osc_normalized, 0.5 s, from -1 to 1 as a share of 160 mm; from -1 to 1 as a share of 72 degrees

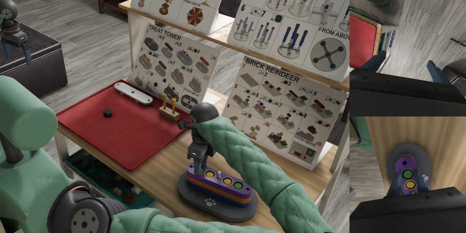R 464 -335 106, 0 0 -100, 100 3 0, 35. L 517 551 227, 0 0 -100, 0 100 0, 110. Camera -339 -710 989, 68 40 -61, 52 -86 1

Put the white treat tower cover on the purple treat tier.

[0.106, 0.160, 0.114, 0.000, 0.001, -0.007, 0.37, -0.003, -0.002, 0.002, 0.000, 0.000, 0.000, -1.00]
